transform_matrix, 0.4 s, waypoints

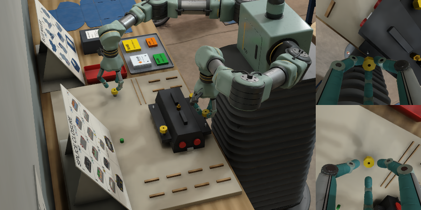R 626 -185 84, 1 0 -100, -99 11 -1, 44, tips 0 -30 146, 26 15 147, -26 15 147. L 339 160 139, 0 0 -100, 95 -32 0, 23, tips 0 21 146, 16 -9 146, -17 -9 146. Base. Camera 845 1470 1291, -19 -76 -62, -97 26 -2
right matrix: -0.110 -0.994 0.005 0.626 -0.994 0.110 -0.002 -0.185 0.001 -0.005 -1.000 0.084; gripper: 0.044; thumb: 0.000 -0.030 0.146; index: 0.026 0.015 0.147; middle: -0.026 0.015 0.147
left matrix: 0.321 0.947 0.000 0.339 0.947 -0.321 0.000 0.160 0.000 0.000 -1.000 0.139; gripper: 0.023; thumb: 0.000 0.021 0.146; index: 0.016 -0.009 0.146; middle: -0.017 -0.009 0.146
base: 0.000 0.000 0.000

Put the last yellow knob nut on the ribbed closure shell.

right matrix: -0.001 -1.000 0.001 0.626 -1.000 0.001 -0.002 -0.186 0.002 -0.001 -1.000 0.054; gripper: 0.034; thumb: 0.000 -0.029 0.146; index: 0.023 0.013 0.146; middle: -0.023 0.013 0.146
left matrix: 0.322 0.947 0.000 0.339 0.947 -0.322 0.000 0.160 0.001 0.000 -1.000 0.139; gripper: 0.008; thumb: 0.000 0.013 0.142; index: 0.006 -0.001 0.141; middle: -0.006 -0.003 0.141
